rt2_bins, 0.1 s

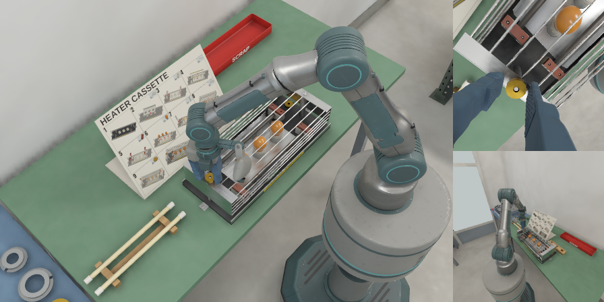R 393 337 134, -10 -6 -99, -88 -46 11, 38. Base. Camera -171 858 1347, 41 -41 -82, -72 -69 -2

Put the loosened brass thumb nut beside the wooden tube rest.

0 128 131 128 128 128 83 147 128 128 128
